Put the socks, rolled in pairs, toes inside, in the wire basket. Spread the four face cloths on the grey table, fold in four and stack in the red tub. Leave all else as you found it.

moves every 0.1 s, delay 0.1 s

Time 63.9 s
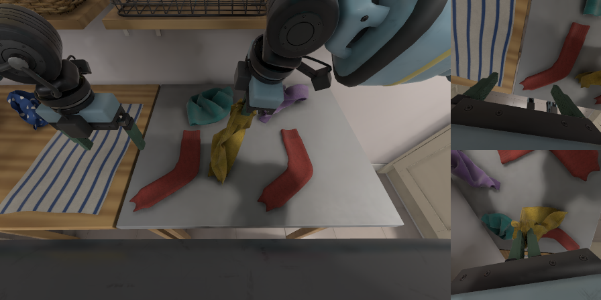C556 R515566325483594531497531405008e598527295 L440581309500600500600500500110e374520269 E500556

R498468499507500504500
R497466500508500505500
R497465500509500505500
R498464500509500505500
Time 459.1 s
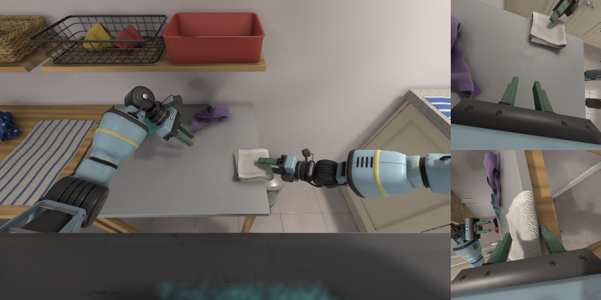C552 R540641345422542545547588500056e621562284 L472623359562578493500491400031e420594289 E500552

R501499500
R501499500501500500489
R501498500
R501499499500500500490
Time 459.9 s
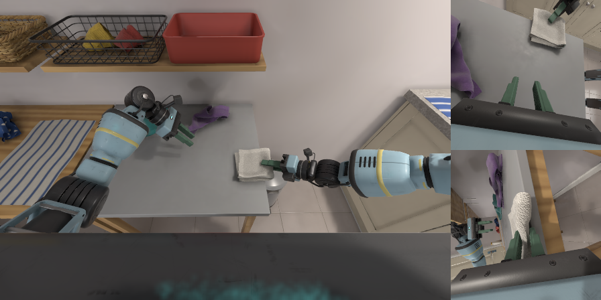C552 R541640345421541546547588500015e622562283 L472623359562578493500491400031e420594289 E500552

hold
R500500500
R500500500500500500494
R500500500500500500494
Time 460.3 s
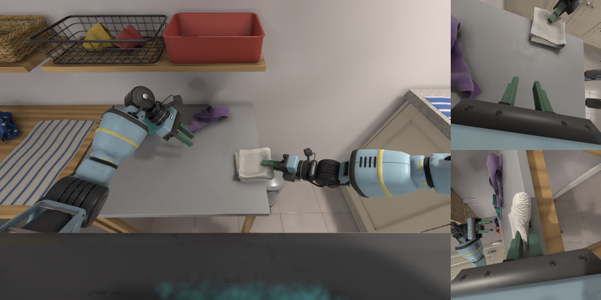C552 R541640345421541546547588500013e622561283 L472623359562578493500491400031e420594289 E500552

R500500500500500500495
R500499500500500500495
R500500500500500500495
R500500500
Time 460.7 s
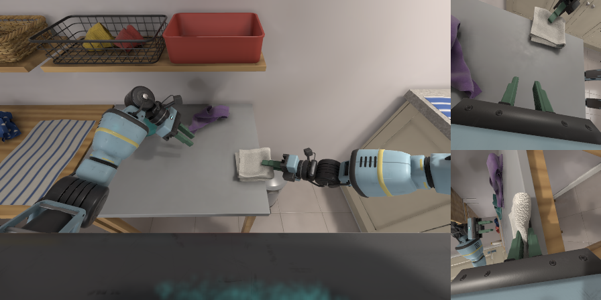C552 R541639345421541546547588500010e622561283 L472623359562578493500491400031e420594289 E500552

hold
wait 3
R499496500500500498500 L498497498502500500500
R498490500500500496500 L496493496505500500503
R497482500500500493500 L493488494508500500500
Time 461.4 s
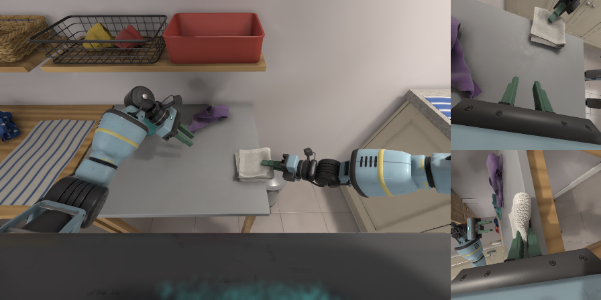C552 R541639345422542546548588500010e623561283 L472623358561579494500492400031e419594288 E500552

R495476501500500491500 L491484492511500500500
R494472501500500491500 L490478491514500500500
R494471501500500492500 L488475490515500500504
R494471501500500494500 L488473490516500500500
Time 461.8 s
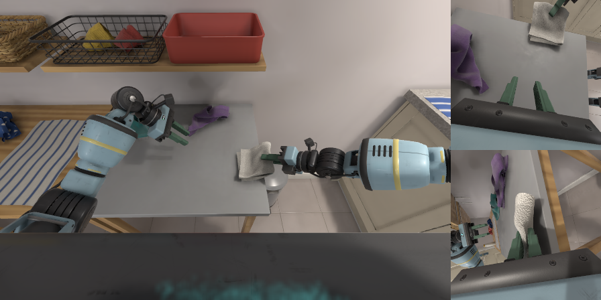C552 R539629345428552546558581500010e626555281 L468616355561579507500509400034e412598282 E500552

R495472501500500496500 L488472492517500499500
R495471501500500497500e503484499 L489472494517500499500
R495470502500500497500e501481501 L491472497516500500504
R495468502500500497500e501479501 L492471500516500500500
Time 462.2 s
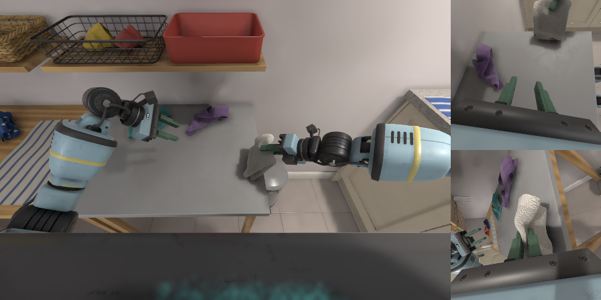C552 R537616346431557546563577500010e629550279 L463603352562574527500534406038e403600274 E500552

R495467501500500497500e500479501 L493472502515500500500
R495467502500500497500e500479501 L494471503515501500500e496501496
R495466503e499478501 L494469504516500500505
R495466502500500498500 L494469503516500500500
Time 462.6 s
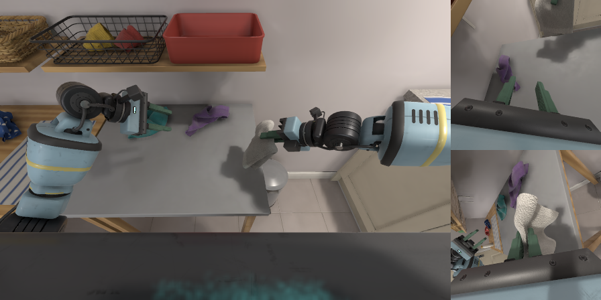C552 R535602347434559546567575500010e629541279 L460590352562565544500556417042e400600272 E500552

R495464503500500497500 L494467503517500500500
R495465503 L494466503517500500500
R495466503500500498500e497481500 L495466504517500500504
R495467503e495481501 L495465504517500500500
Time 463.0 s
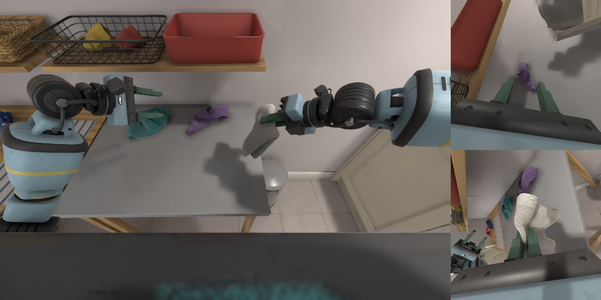C552 R532586347435561545568573500010e628533279 L457576354562552559500575434047e398599271 E500552

R494467503e497485500 L496466503516500500500
R494468503e497487500 L496467503516500500500
R495469504500500499500e495486501 L496467503517500500504
R494467505e494485502 L496467503517500500500
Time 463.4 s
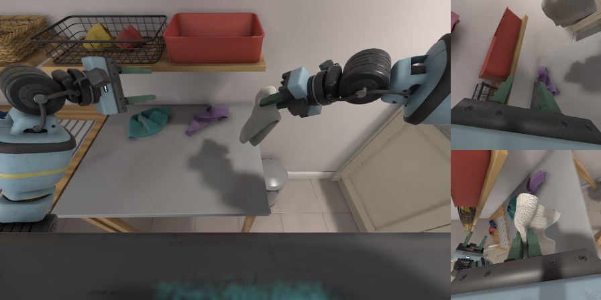C552 R530571349436562545569572499010e627526280 L455561355562536570499589455051e397598271 E500552

R493467506e493487503 L497470503516500500500
R492465507e491486504 L497471504516500500500
R491463508 L497468506516500499504
R491466509 L498471508516500499500
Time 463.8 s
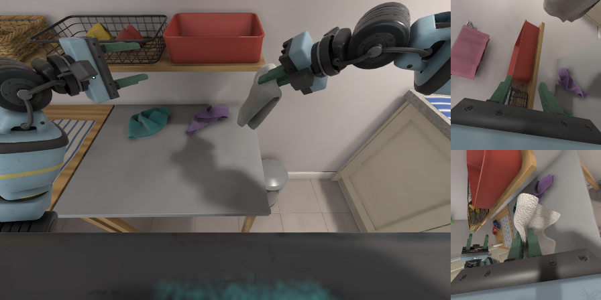C552 R527556351436562545569572500010e624520281 L454546357562517577499598479055e397598272 E500552

R491463510 L498469510518500500500
R491464510 L498468512519499500500
R492466509 L498468512518499500504
R492467510 L498470513518500500500
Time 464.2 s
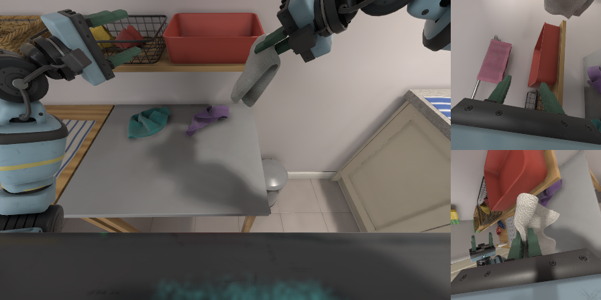C552 R523540355436562545569572500010e618514283 L453533361562496578500600505059e400597276 E500552

R492468510 L498470513518500500500
R492473509 L498474513516500500500
R493475508e487488503 L498476512514500499503
R495479506e489487502 L498480510512500499500
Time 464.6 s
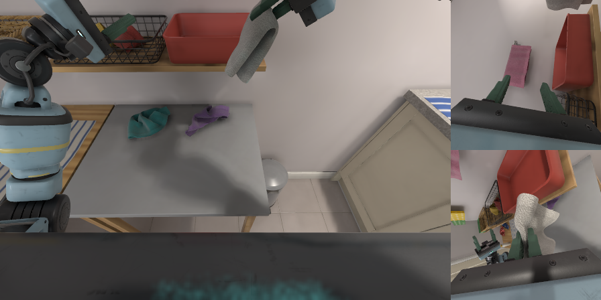C552 R519526359436562545569572500010e612509286 L452520367562475574500595532063e403594281 E500552

R496483505e490490502 L499483508510500500500
R497488504501501499500e493494502 L499488506507500500500
R498493503 L500493504504500500500
R499497502 L500497502502500500500
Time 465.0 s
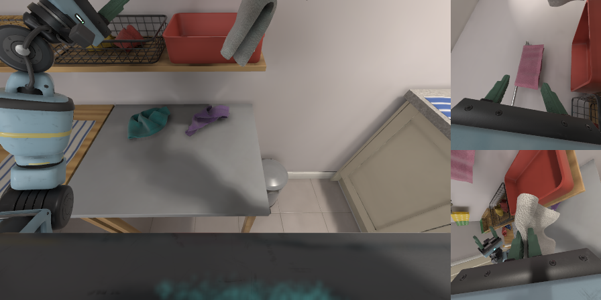C552 R517518361436562546570572500010e607505287 L452512371562464570501589546066e404591284 E500552

L500499500501500500503
hold
hold
hold
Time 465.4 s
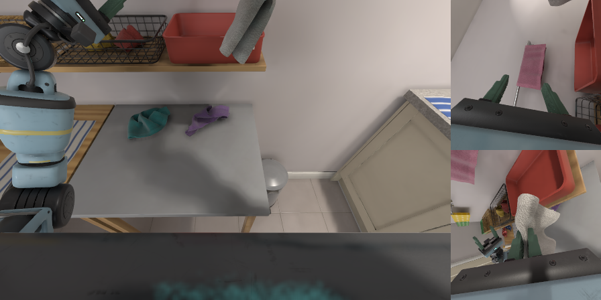C552 R517517362436562546570572500010e607505287 L452511371562462569501588548069e405591285 E500552

R501500500499500500500
hold
hold
hold
hold
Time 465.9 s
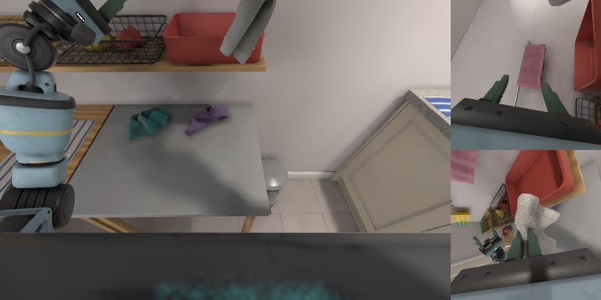C552 R517517362436562545569572499010e607505287 L452511371562462569501588547069e405591285 E500552

B501503500
B505509500
R498501500 B509517500
B512524500
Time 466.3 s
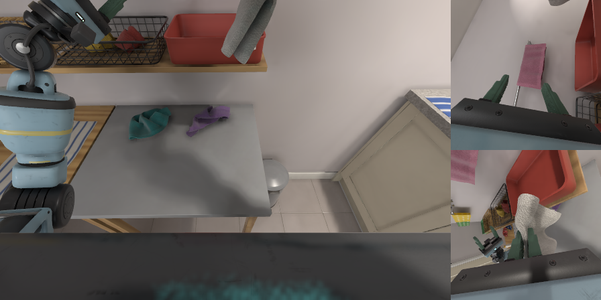C552 R517517362436562546569572499010e607505288 L452511371562463569500588548069e405591285 E500552

B514529500
B515531500
B515530500
B514527501
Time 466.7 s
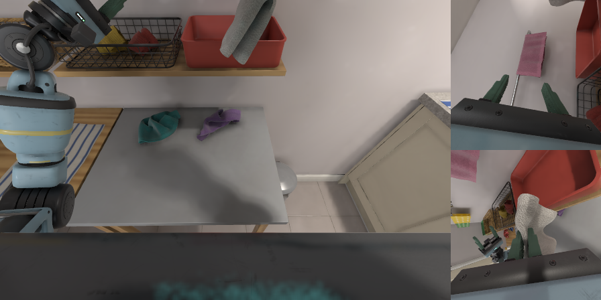C552 R517518361436562545569572499010e609505286 L452511371562462569501588547069e407591284 E500552

B511522501
B507515500
B504507500
hold
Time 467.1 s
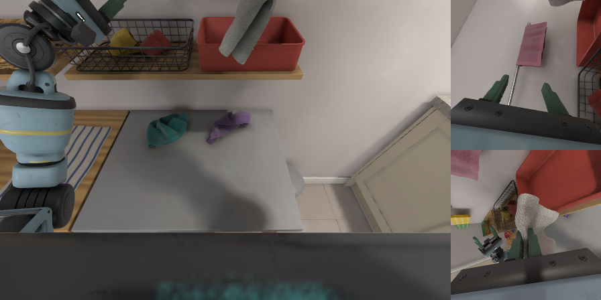C552 R517518361436562545570572499010e608505287 L452511371562462569501588547069e406591284 E500552

hold
hold
hold
hold
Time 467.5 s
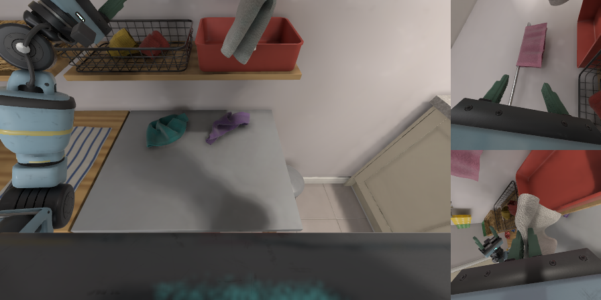C552 R517518362436562545569572499010e607505287 L452511371562463569500588547069e404591285 E500552

hold
hold
hold
hold
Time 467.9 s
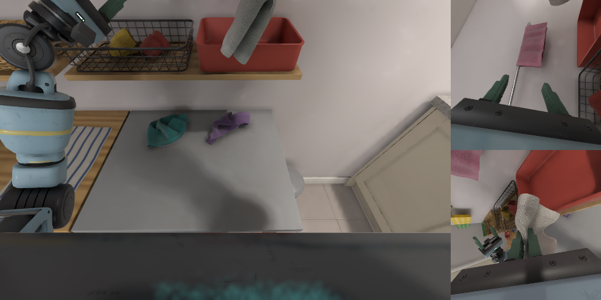C552 R517518362436562545569572499010e607505287 L452511371562462569501588547069e405591285 E500552

E500488
E500463
E500436
E500421
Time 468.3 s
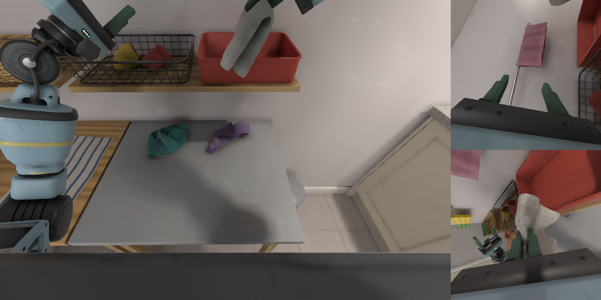C547 R517519360436562545569572499010e607507286 L452513370562462569501588547069e405592284 E500547

E500427
E500453
hold
hold
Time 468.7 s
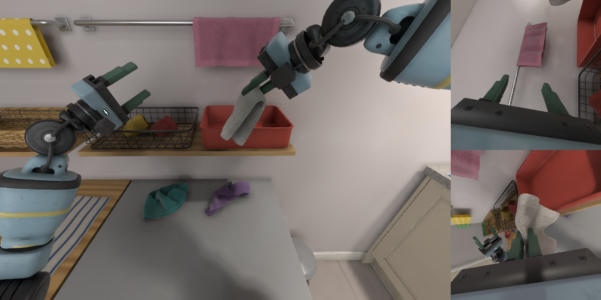C531 R517525357436562545569572499010e607513283 L452519367562462569501588547069e405598281 E500531

hold
hold
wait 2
R499499503
R498497507
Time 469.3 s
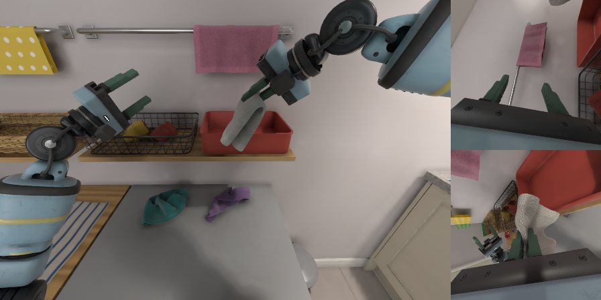C530 R517525357436562545569572499010e607513283 L452519367562462569501588547069e405599281 E500530

R496496511
R495494516
R494493520
R494493522
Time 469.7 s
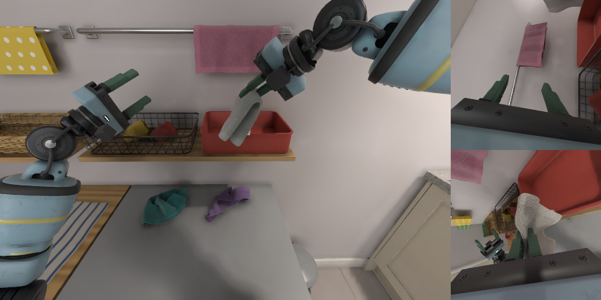C530 R516524362436562545569572499010e602513286 L452519367562463569501588547069e405599281 E500530

R493494523
R493495522
R493497522501501499500
R494499521
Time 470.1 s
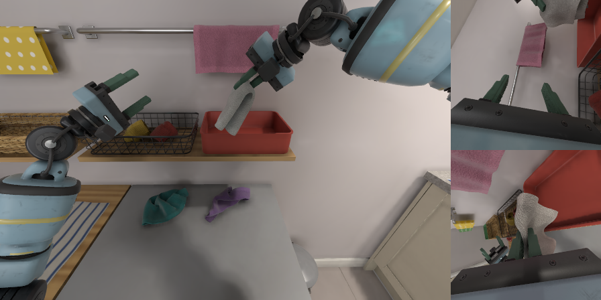C530 R513521372436562545569572499010e593514291 L452519367562463569501588547069e405599281 E500530

R493500523
R493502524
R492504523
R492503521
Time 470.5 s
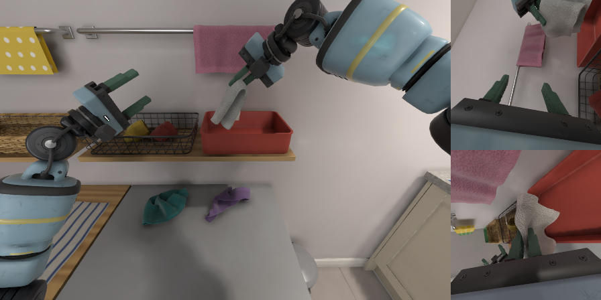C530 R510521382436562546570572499010e581515295 L452519367562463569501588547069e405599281 E500530

R493505517
R495506513
R496509510
R496514506500500499500
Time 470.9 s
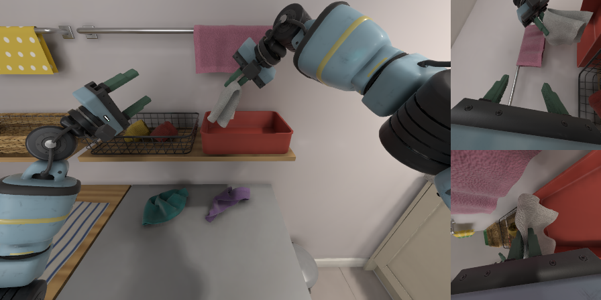C530 R507523390436562546570572499010e567518298 L452519367562462569501588547069e405599281 E500530

R496519504500500498500
R497522504500500498500
R497524503500500497500
R498524502500500497500
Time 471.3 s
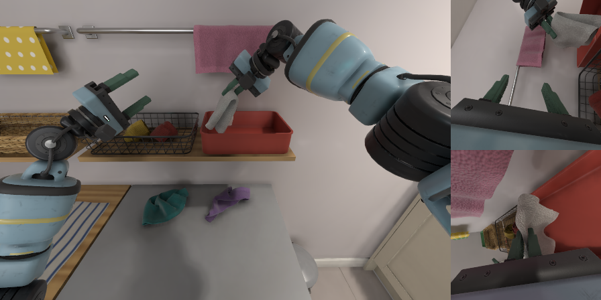C530 R505531392437563546571571500010e566522299 L452519367562462569501588547069e405599281 E500530

R500522502500500496500
R503521502500500495500
R507518501500500494500
R510518501500500493500
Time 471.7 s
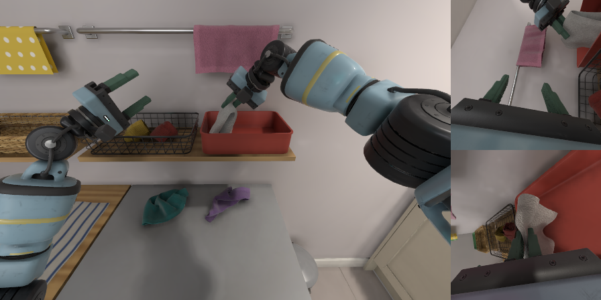C530 R505541393441566546575566500010e568525300 L452519367562463569501588547069e405599281 E500530

R512517501500500493500
R512516500500500493500
R513516500500500493500
R513514500500500492500
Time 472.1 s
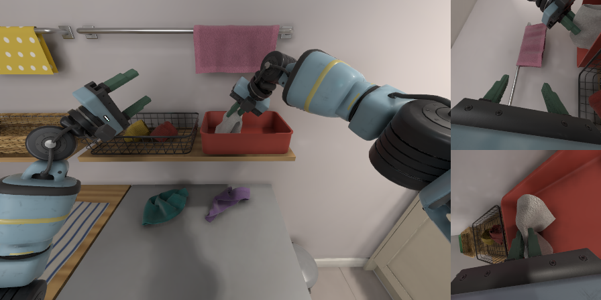C530 R510548394448572546581559499010e570526301 L452519367562462569501588547069e405599281 E500530

R513514500500500492500
R513512500500500493500
R513511500500500493500
R512510500500500493500
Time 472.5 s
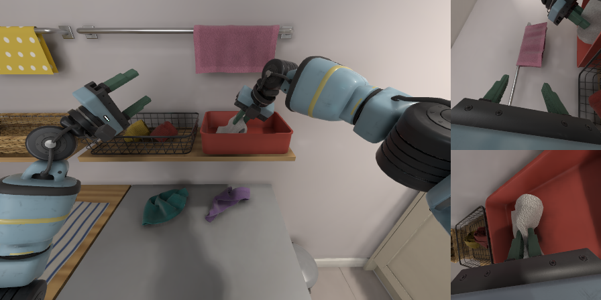C530 R516555394456577546587550499010e573527301 L452519367562462569501588547069e405599281 E500530

R511509500500500493500
R511508500500500493500
R508506500500500494500
R506505500500500495500
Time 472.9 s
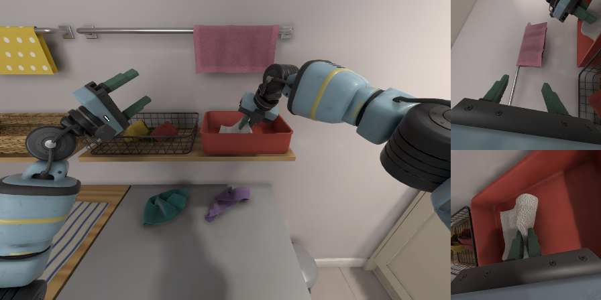C530 R521559394464581546591541499010e574527300 L452519367562462569501588547069e405599281 E500530

R503503500
hold
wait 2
R501501500
R502502500
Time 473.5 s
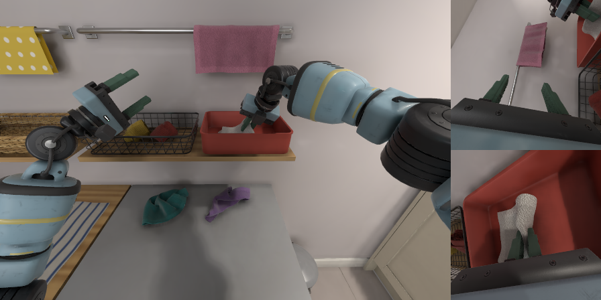C530 R522560394467583546593537499010e574527300 L452519367562462569501588547069e405599281 E500530

R504503500
R505504500
R504504500
R503503500
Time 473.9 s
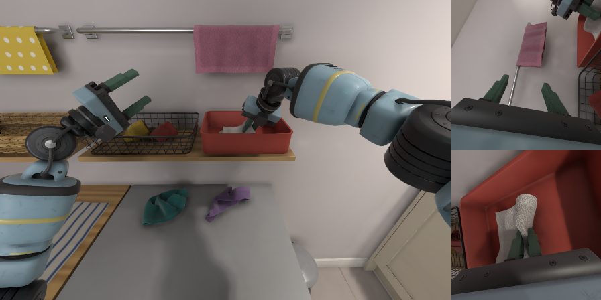C530 R524562394467583546593537499010e575527300 L452519367562462569501588547069e405599281 E500530

R502501500500500500500
hold
hold
hold
R500500500500500500510
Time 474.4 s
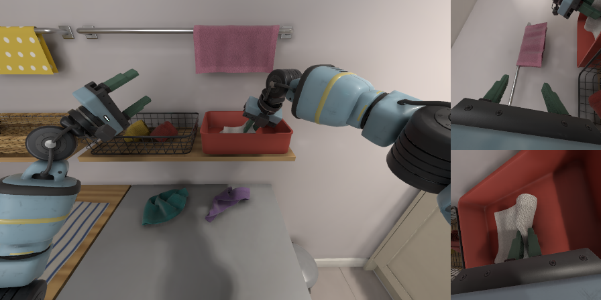C530 R525562394467583546593538499010e577528300 L452519367562462569501588547069e405599281 E500530

R500500500500500500508
hold
R500500499500499500497
hold
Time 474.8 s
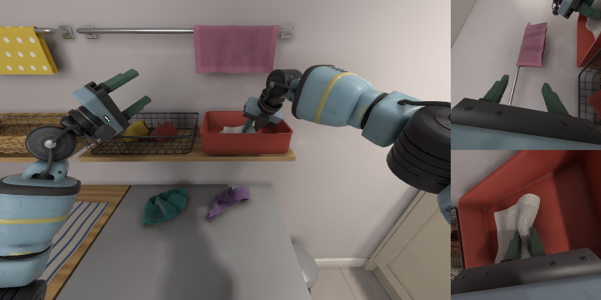C530 R525562394467582546593538499017e577528300 L452519367562462569501588547069e405599281 E500530

R500500500500500500500
R500500500500500500508
hold
R500499500500500500513
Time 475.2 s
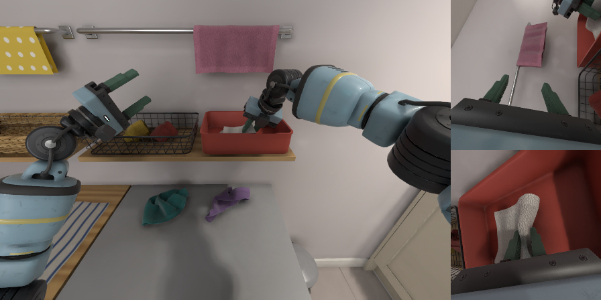C530 R525562393466582545593538500025e577528300 L452519367562462569501588547069e405599281 E500530

hold
R500499500500500500507
R501499500
R502498500500500500504
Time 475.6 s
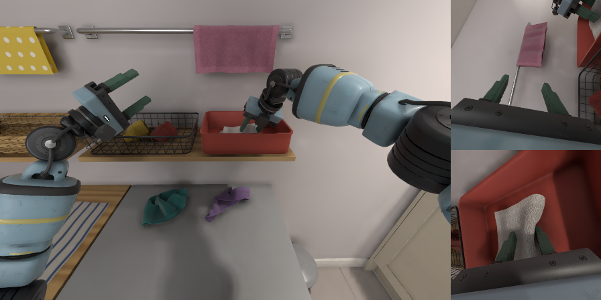C530 R525562393466582545593538500040e577528300 L452519367562462569501588547069e405599281 E500530

R503497500
R505496500500500500503
R506495500
R507494500500500500503
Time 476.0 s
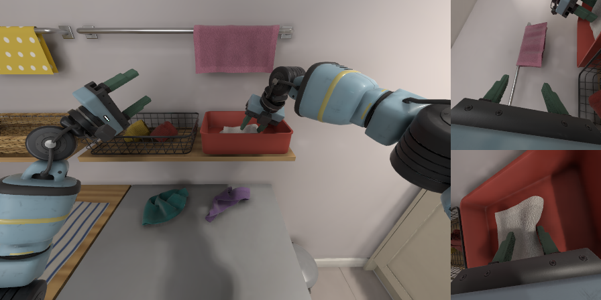C530 R526560393466582545593538500047e578527300 L452519367562462569501588547069e405599281 E500530

R508493500
R507491500
R506489500
R506487499500500499504
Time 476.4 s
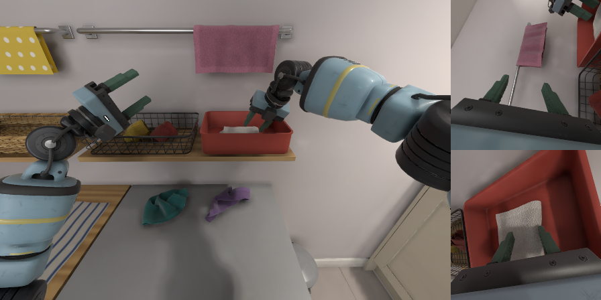C530 R529557393466582545592538500050e579526300 L452519367562462569501588547069e405599281 E500530

R506486499
R505484498
R504483497500500501500
R504481496500500503504
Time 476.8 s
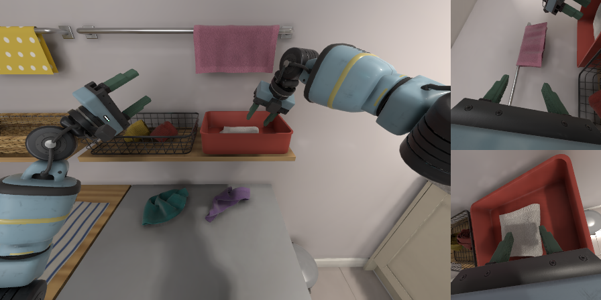C530 R532550392467583545593537500054e579523299 L452519367562462569501588547069e405599281 E500530

R503479495499500506500
R502480495499500506500
R502484496500500505500
R501490497500500504500
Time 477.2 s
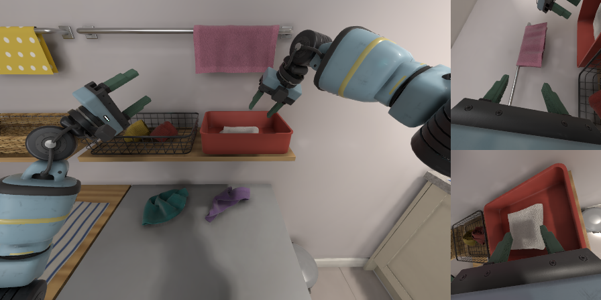C530 R533541390460580545590545500058e581520297 L452519367562462569501588547069e405599281 E500530

hold
R500499500500500501503
R500500500
hold
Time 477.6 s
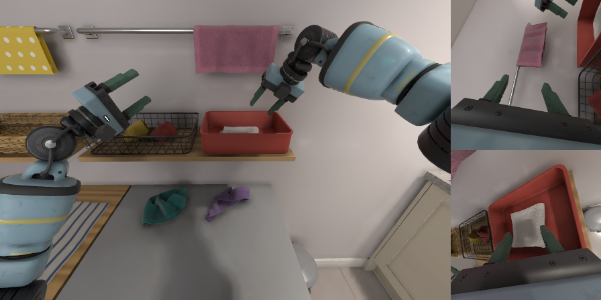C530 R533539390458579545588547500061e582520297 L452519367562462569501588547069e405599281 E500530

hold
hold
Le492496498
Le478489494
L500499500e469483492
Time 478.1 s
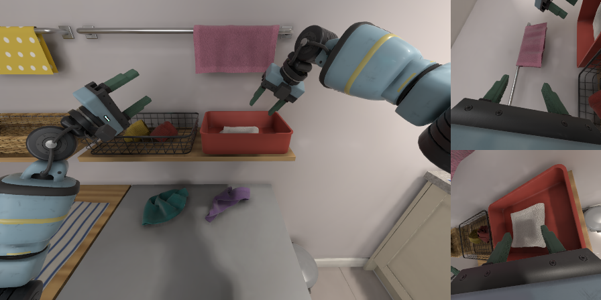C530 R533540390458579545588547500061e583520297 L452519367562462569501588547069e403598280 E500530

Le468480492
Re500496499 Le470478492
Le473476491
Le476475492
